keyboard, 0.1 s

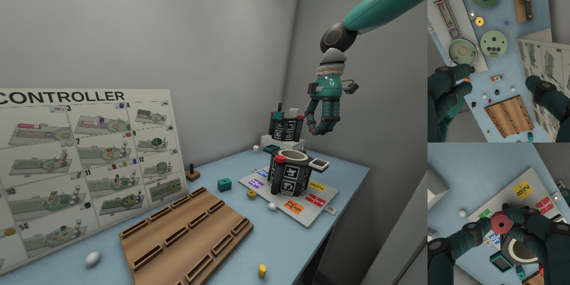R 317 112 431, 1 100 0, 0 0 -100, 15, tips 0 -16 145, 12 17 146, -12 17 146. L -380 -4 46, 0 100 0, -28 0 96, 62, tips 0 40 145, 12 -39 146, -12 -39 146. Base. Head -46 20. Camera 289, 0 34 94, 100 0 0

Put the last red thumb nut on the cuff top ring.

R> a11 f6 s5 q6 x15
